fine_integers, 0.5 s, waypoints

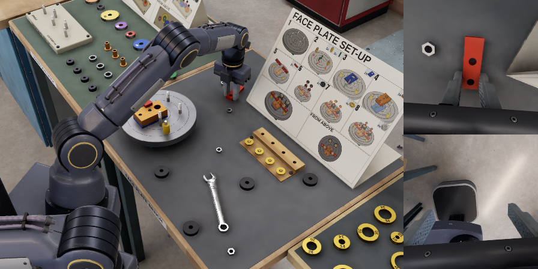R 398 -198 310, 0 0 -100, 0 -100 0, 110. L 288 718 15, 0 0 -100, 97 -26 0, 24. Base. Camera 650 -456 1046, -26 66 -70, 93 36 -1
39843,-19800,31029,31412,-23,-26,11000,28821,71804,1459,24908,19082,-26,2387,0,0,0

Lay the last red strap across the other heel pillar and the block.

39870,-19780,31022,31421,-23,-12,11000,28117,69967,6188,24097,20202,-25,0,3,7,-6
